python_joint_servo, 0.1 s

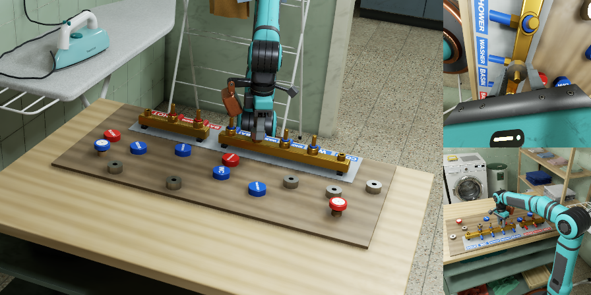R joints -26 -3 109 0 74 81, 558 244 84, 0 0 -100, 82 57 0, 39. Base. Camera 2171 1005 1004, -77 -42 -48, -50 86 6
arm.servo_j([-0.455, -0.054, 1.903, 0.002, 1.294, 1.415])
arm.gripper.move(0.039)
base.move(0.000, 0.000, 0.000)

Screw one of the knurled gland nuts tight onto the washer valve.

arm.servo_j([-0.453, -0.054, 1.903, 0.003, 1.293, 2.006])
arm.gripper.move(0.001)
